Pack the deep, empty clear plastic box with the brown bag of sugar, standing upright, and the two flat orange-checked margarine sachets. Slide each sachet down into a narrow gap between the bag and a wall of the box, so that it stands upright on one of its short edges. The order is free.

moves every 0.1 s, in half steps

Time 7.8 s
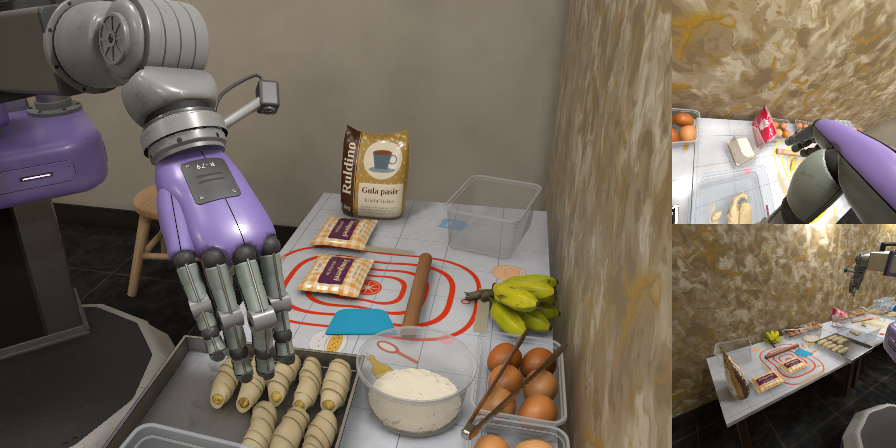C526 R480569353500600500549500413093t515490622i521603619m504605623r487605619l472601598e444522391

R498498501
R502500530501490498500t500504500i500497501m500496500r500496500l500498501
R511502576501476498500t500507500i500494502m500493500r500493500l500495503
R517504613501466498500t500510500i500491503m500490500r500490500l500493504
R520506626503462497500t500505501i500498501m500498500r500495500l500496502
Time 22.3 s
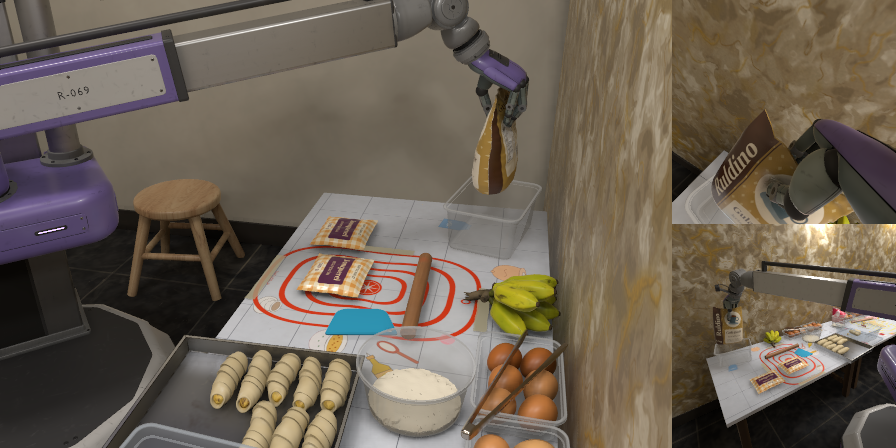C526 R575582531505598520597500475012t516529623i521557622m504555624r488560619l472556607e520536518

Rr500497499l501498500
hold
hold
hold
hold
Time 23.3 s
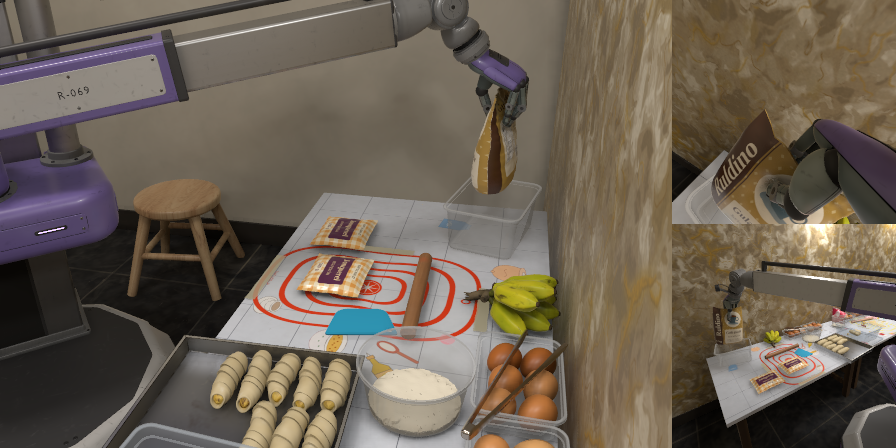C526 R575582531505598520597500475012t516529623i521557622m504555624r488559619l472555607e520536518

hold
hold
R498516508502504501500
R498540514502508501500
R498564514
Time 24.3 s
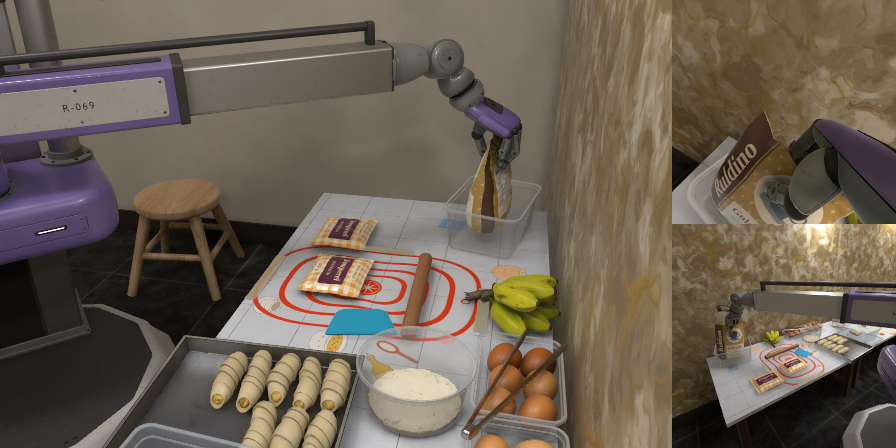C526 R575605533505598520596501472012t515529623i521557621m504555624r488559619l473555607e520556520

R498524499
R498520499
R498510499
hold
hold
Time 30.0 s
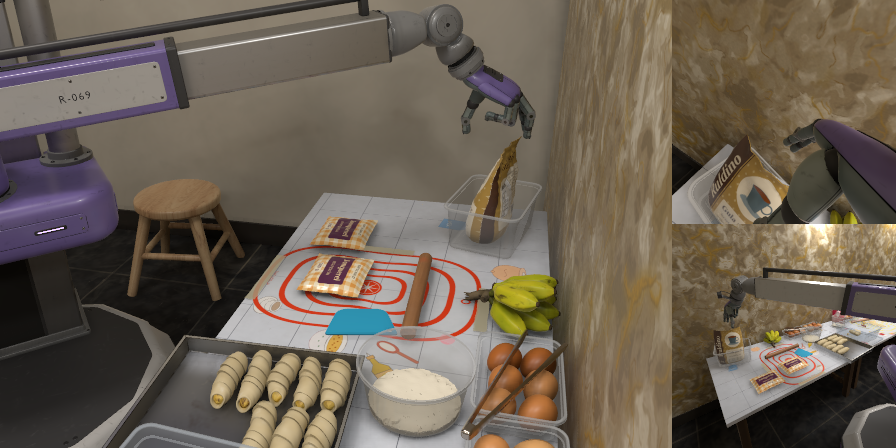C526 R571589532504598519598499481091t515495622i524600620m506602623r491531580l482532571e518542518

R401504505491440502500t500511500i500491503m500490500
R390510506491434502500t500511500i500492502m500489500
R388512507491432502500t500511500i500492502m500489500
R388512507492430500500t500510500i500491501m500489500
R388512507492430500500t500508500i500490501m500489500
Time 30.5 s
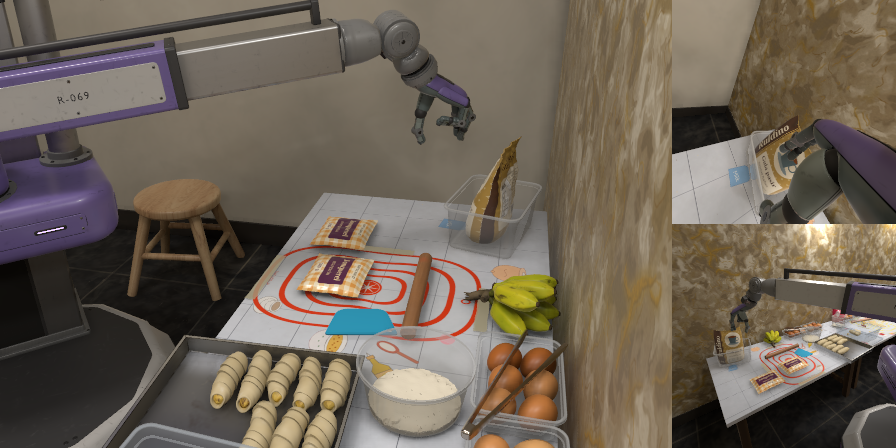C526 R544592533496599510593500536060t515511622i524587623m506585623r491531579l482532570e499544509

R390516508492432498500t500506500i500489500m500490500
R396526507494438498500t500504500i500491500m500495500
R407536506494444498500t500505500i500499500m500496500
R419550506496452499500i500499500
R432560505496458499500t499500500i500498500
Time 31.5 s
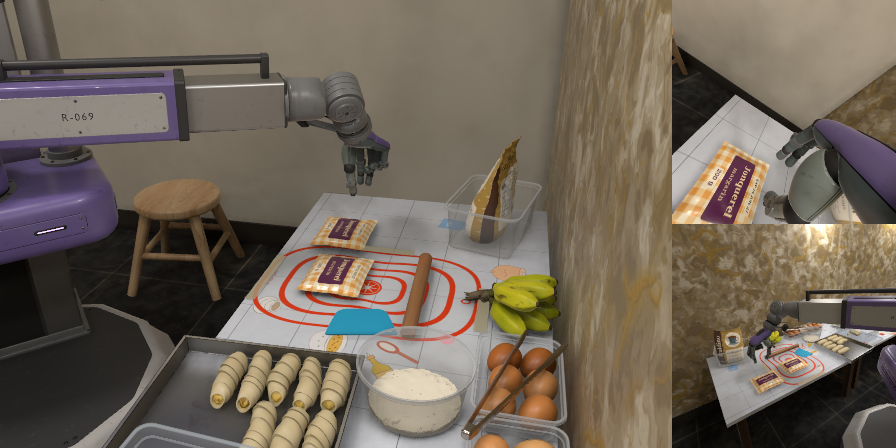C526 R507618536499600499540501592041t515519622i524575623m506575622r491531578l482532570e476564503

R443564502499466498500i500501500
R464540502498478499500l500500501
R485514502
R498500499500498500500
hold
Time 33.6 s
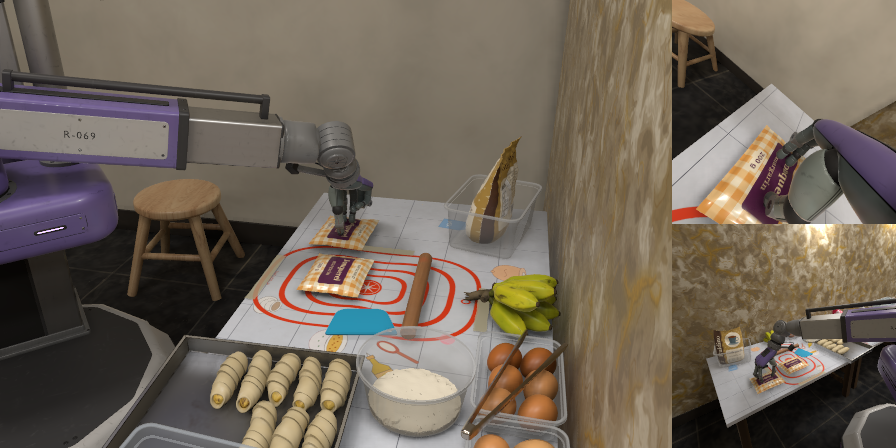C526 R500638536499600498525502597043t514519622i524577623m506576623r491531578l482532570e473582503

R488500499500464500500
R485500500500462500500t501501500
R484500497501460502500i500498500m501501501
R484500497501460502500
R486500498499460502500
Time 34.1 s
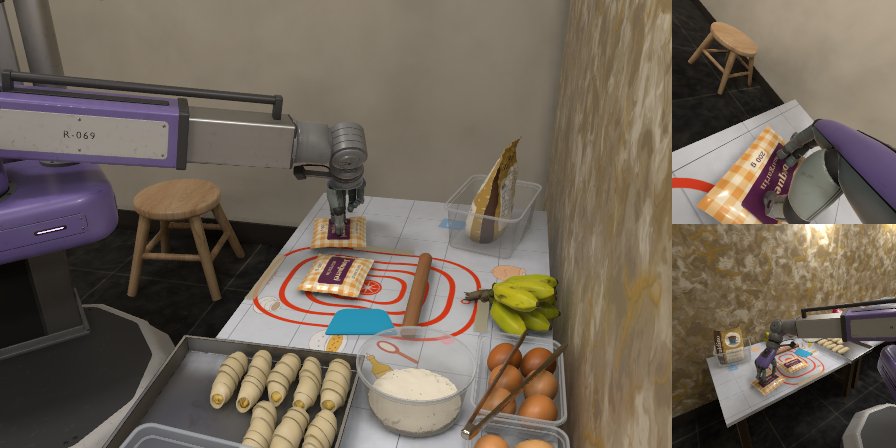C526 R497638536500600498493502600042t515519622i523577623m506575623r491531578l482532570e479583503

R484500497500462500500m501502500
R486500498500462500500i500497499
R484500497500462500500
R485500500499460502500m500503500
R485500500499460502500t500501499m500504501
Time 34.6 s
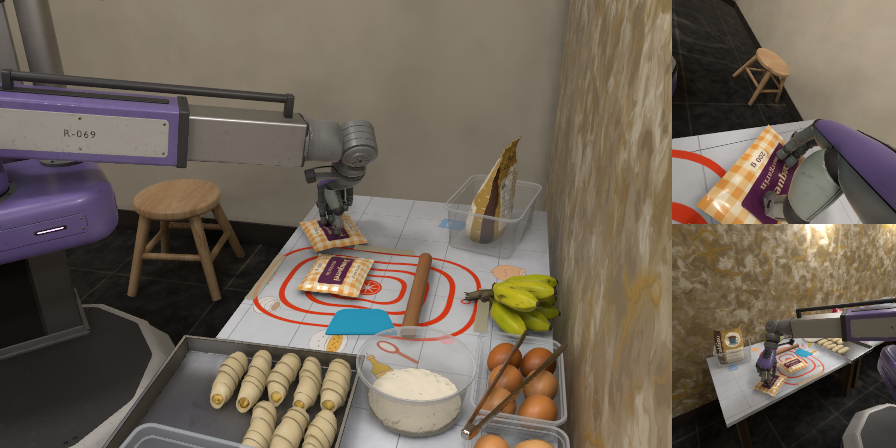C526 R494638536501600498462502593042t515519622i523576622m507575622r491531578l482532570e483583506

R486500498499460502500
R484500497500462500500
R486500498500462500500i501498500m500505501
R486500498500460500500m499505501
R486500498499460502500i501497501
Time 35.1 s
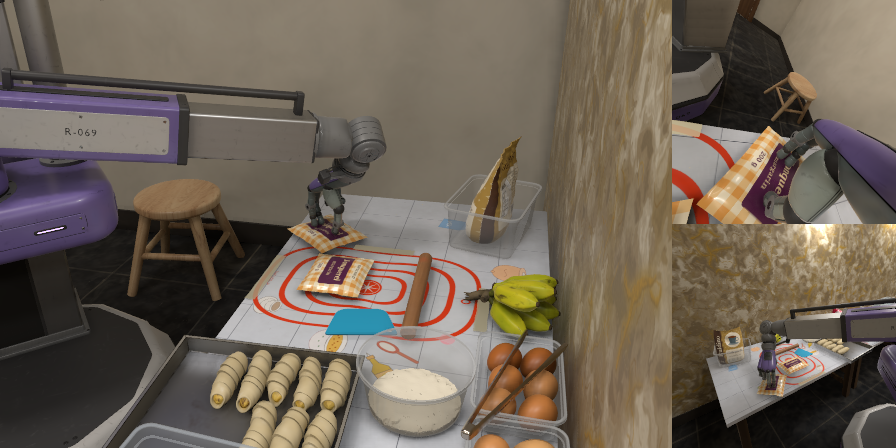C526 R491638536501600498434502575043t515519621i524577622m507575622r491531578l482532570e487583511

R484500499499460502500t500501501
R485500500500462500500m499505501
R486500498500462500500t500502501
R486500498500462500500
R484500497499460502500t501502500
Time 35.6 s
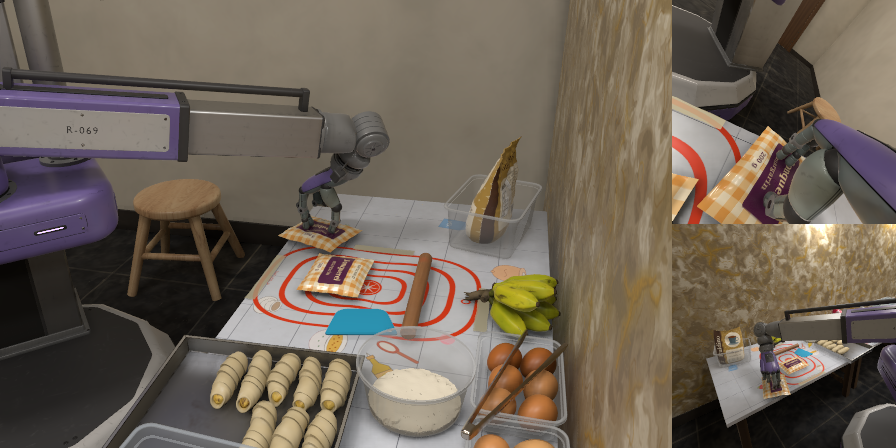C526 R487638536502600499414502551042t514519622i524576623m506576623r491531578l482532570e489583517

R482500499499462502500
R478500498500468500500i501498499
R468500497500476500500
R461500497500484500500t501502499
R470500497m499505501
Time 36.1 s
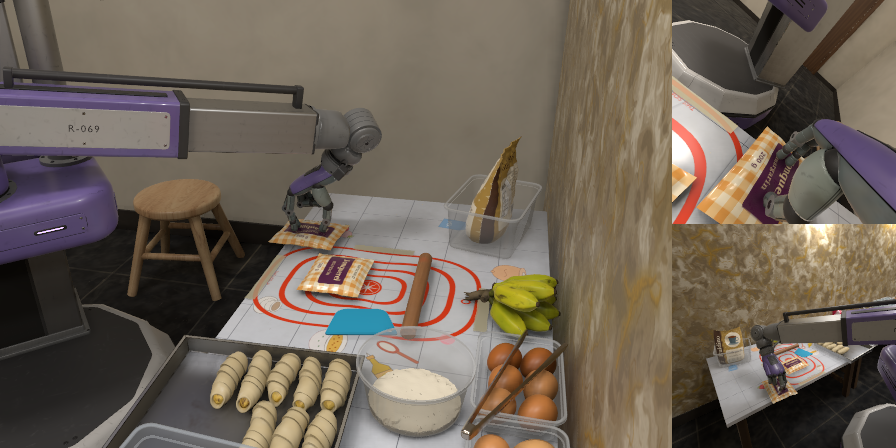C526 R481638536502600500404502529043t515518622i524576623m506576623r491531578l482532570e485583522

Rt501503499
hold
hold
R498482499t502501500i501499500m499507501
R498466499t502499500i501502500m499509501
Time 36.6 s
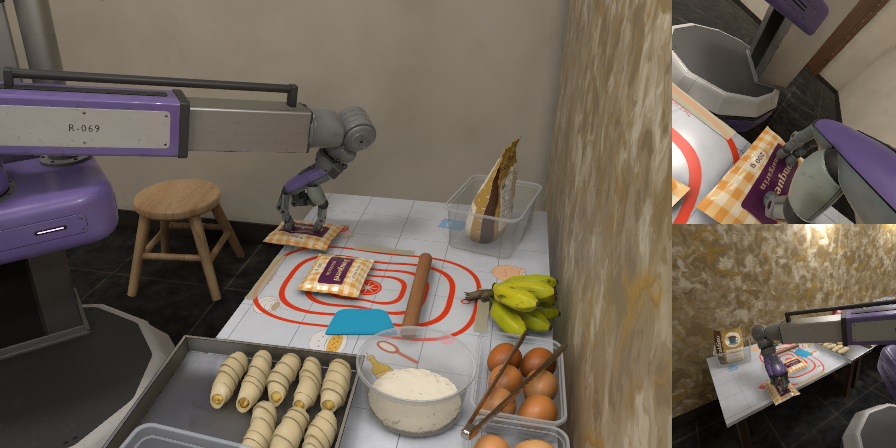C526 R479636536501600499404502528044t515519622i524577623m506578623r491531578l482532570e483582523

R498454499t502498500m499509501
R501456498t500497500i500501500m499508500
R501470498t499498500m499504500
Rm501496499
Rt499499500i500501500m501494499
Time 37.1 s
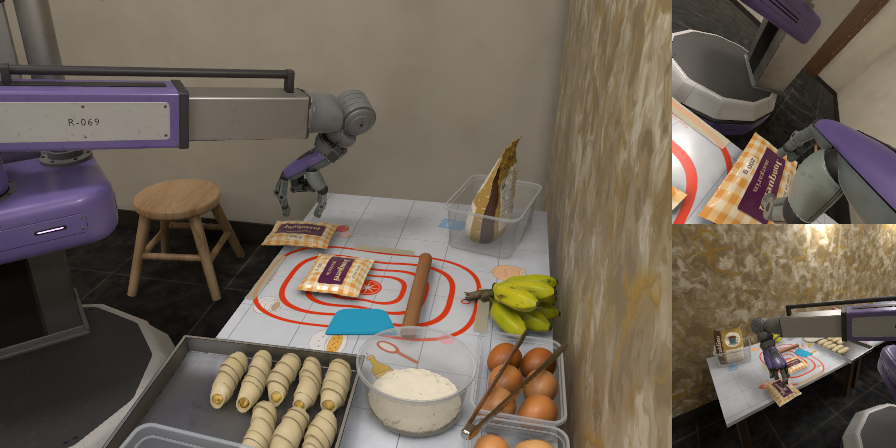C526 R479630535501600499404502528050t516516622i524579623m506583623r491531578l482532570e483576522

hold
hold
R470502510491512489500t500499500i500499500m500500501
R441506523483526479500t500504500i499497500m500498500r500499498l501500500
R425510528479532473500t499500500i500498500m500499500r500500499
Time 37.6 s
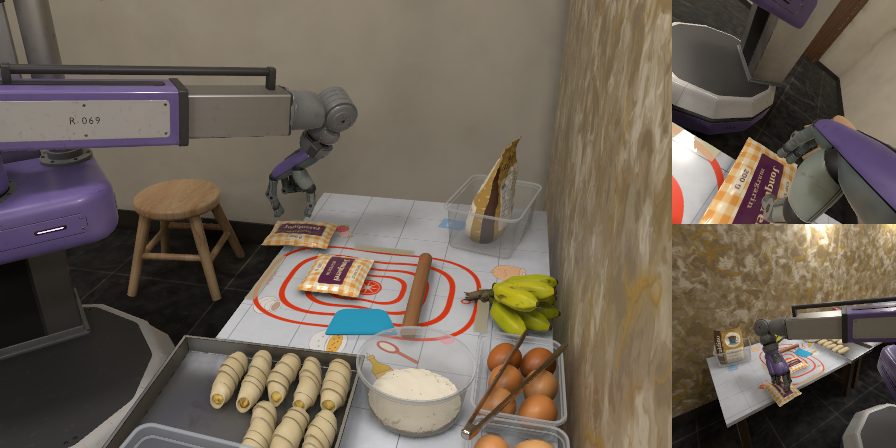C526 R473631538510599491408512537047t515517622i524578623m506579623r491531578l482532570e475575524

R432514526478532475500t500499500i500500501
R443522523476528474500t500503499i500498500m500497499r500500499
R455526518477520472500t500499500i500499500m500499500r500499500l500500501
R472528511477512464500t500501500r500499500
R489528503476504460500t500498501i500503500m500502501r500500499
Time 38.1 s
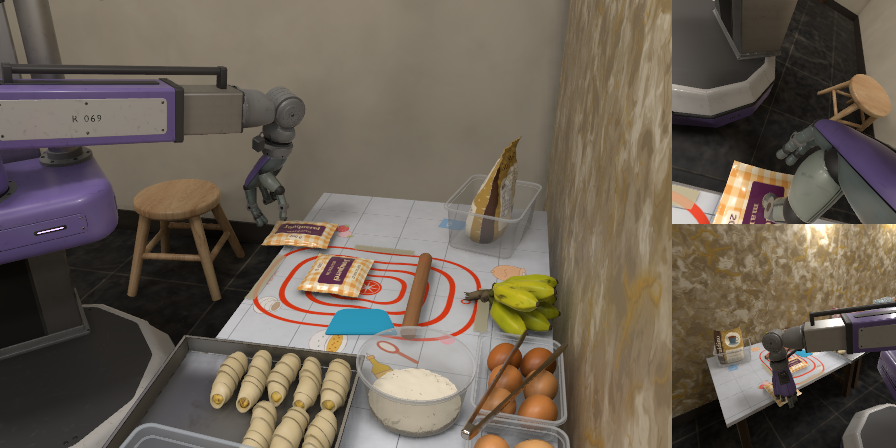C526 R463637542531590468423543548046t515517622i524577623m506578623r491531578l482532570e451576533

R503528497476500460500m500502500r500500499
R510528493477500464500t500500501i500501500m500501500
R520520487483500472500t500501500m500499500
R526514482489498480500t500502500i500498500m500498500
R523508486493498488500t500503499i500499500m500499500
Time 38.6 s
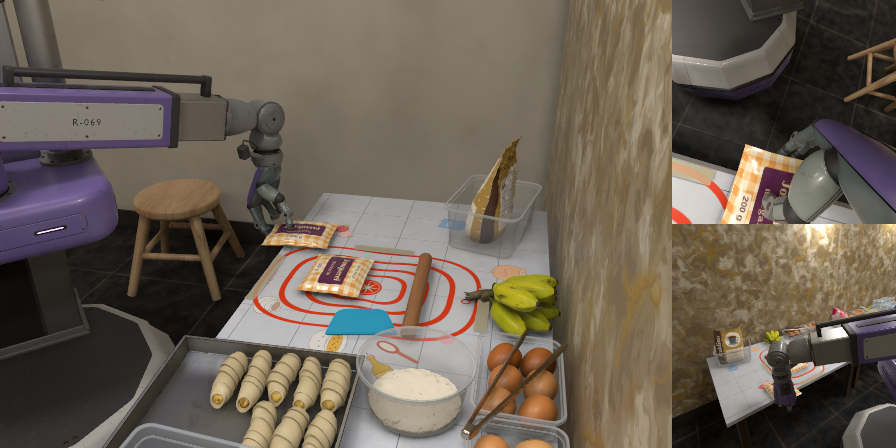C526 R468642539551574456437567539046t515517622i524578623m506578623r491531578l482532570e442581538

R516504488496500493500t500507499i500497500m500497500r500500497l501500498
R510500493499500496500t500501500i500497500m500497500r500501500l501501500
R506498493t500502500i500495500m500495500r500501500
R503496497t500503500i500495500m500495500r500500501
R500494500501500502500i500494500m500495500l500500501
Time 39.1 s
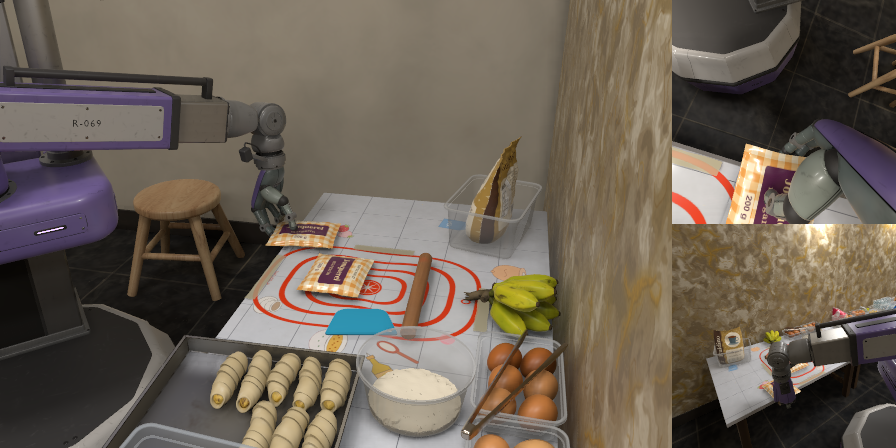C526 R470642537553572455439569538036t515522622i524573623m506573623r491532578l482533570e442582538

Rt500504500i500495500m500495500
R498496501501500502500t500503500i500495500m500495500
R498496499501500502500t500503500i500495500m500496500
R498494499503500503500t500504500i500495500m500495500
Rt500504500i500493499m500494499
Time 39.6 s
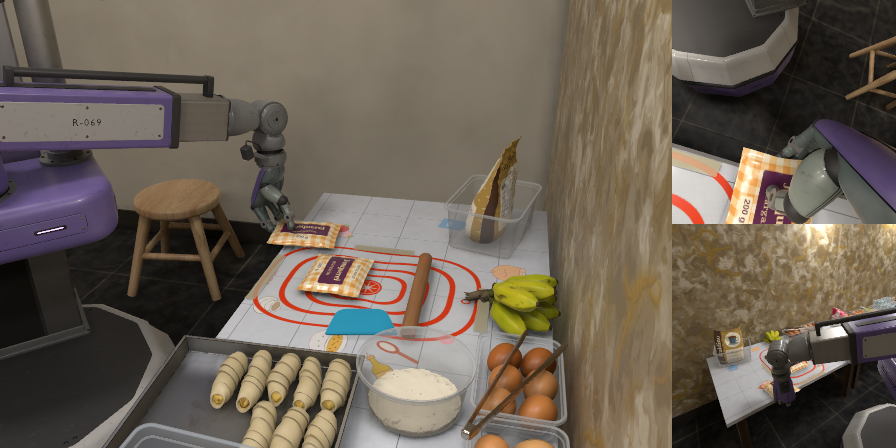C526 R469641538551574456437567539025t515527622i524567623m506567623r491531578l482532570e443581537

Rt500504500i500493499m500493499
Rt500504500i500493499m500494499
Rt500505500i499496500m500494500
Rt500505500i499497500m500495500
Rt500506500i499495499m500494500
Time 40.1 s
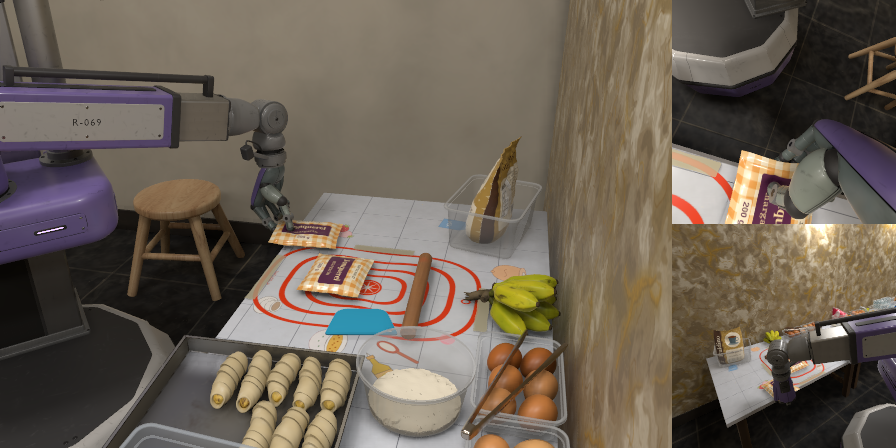C526 R469641538551574456437567539015t515530623i524561623m507560624r491531578l482532570e443581537

Rt500506499m500493499
Rt500507499i500495499m500493499
Rt500507499i500495499m499492499
Rt500507499m499492499
Rt500502499i500495499m499491499
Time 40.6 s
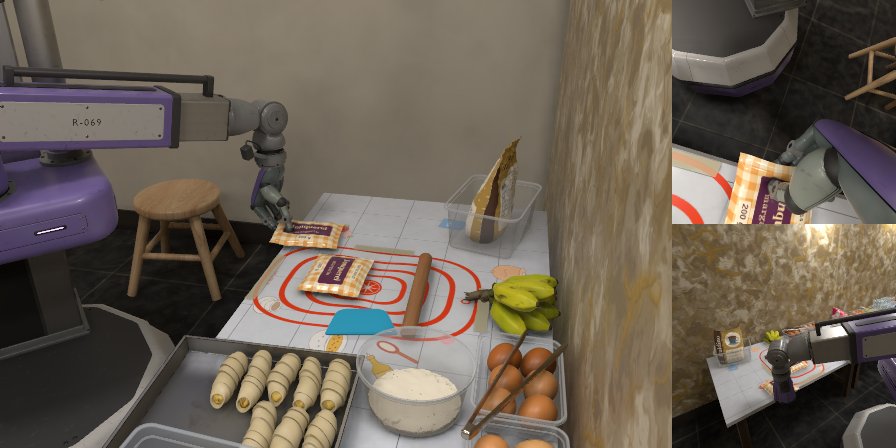C526 R469641538551574456437567539008t515533623i524556622m507555625r491531578l482532570e443581537

Ri500495499m500497498
Ri500495499
Rt500504499i499494498
Rt500508498i499497499m499493498r500500499
Rt501513496i498496499m499490497r500499497l501499498
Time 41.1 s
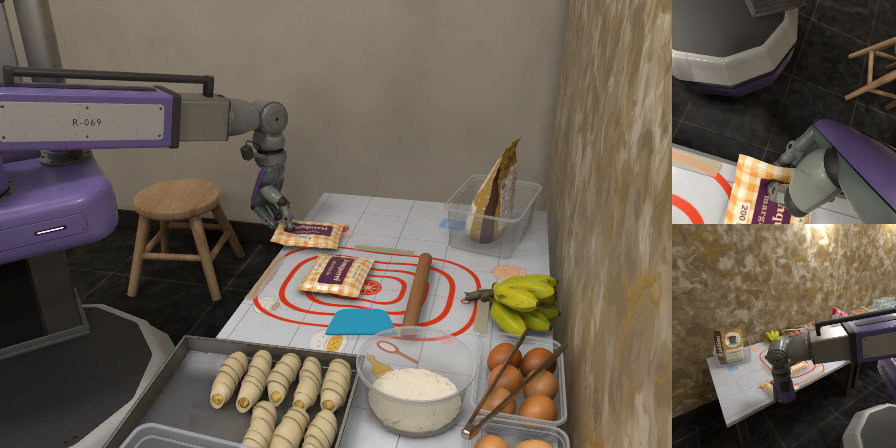C526 R469641538551574456437567539007t515531623i524553621m507553624r491531578l482532570e443581537

Rt502517494i498495498m499489496r500499496l502499496
Ri498494498r500499496
Rr500499496l502499496
Rr500499496l501499496
Rt501514495m499493496r500499496l501499496
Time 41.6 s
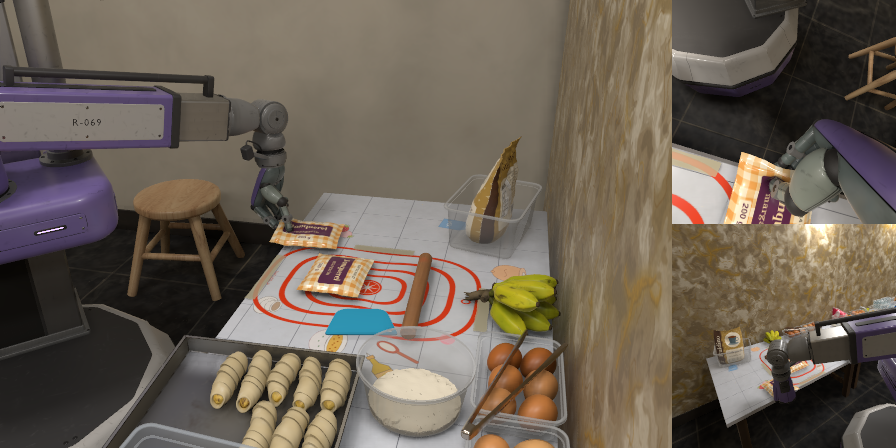C526 R469641538551574456437567539001t515534622i523551620m507549623r492530573l483530564e443581537

Rr500499496l501499496
Rt501515495r500499496l501500497
Rm498493497r500499496l501500497
R501490498501500502500i499496498r500499496
R506470495503500505500r500499496l500501498
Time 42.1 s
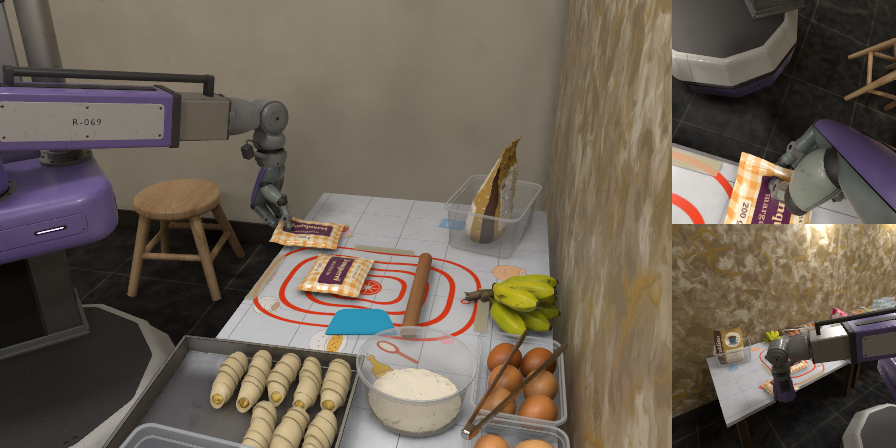C526 R469640538551575457436566539001t515534622i524551620m506549623r492529568l484530559e443580537

R510448493504502507500r500500496
R515434490505504510500r500500496l500501499
R518428489509508513500
R520420487512514516500r500500497
R527410485515522521500
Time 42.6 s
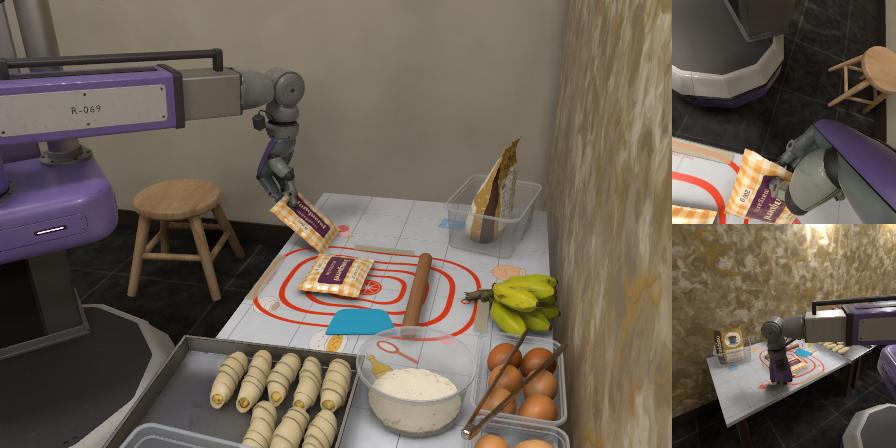C526 R473624535539583460432556548000t515535622i523550619m506550624r492529565l483531557e451567533

R534404485515528521500
R557406491519538514500
R602416507527550493500
R643424518532560476500
R658428516531568473500
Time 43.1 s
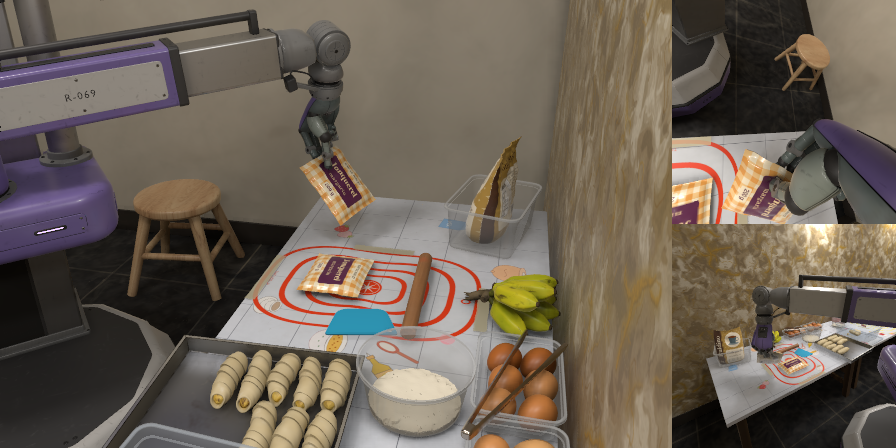C526 R495603536525591467458541581001t515535622i523550619m506550624r492529565l483531556e472549523

R648426505528570481500
R625426492526568495500
R601424481524564505500
R581424473523562515500
R559426469518558524500
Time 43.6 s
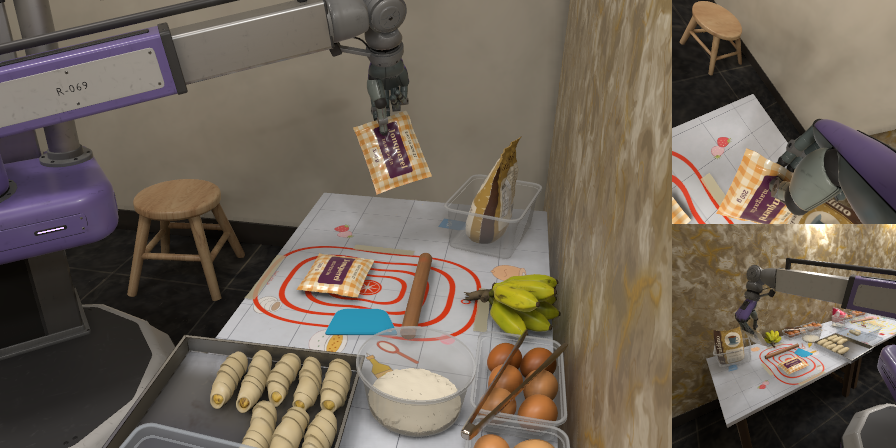C526 R521585534505597476509523597001t515535622i523550619m507550624r492529565l483531556e494535513

R538426461515552534500
R518428457509546540500
R509428453506544543500
R514434458505546539500
R542444464509554526500
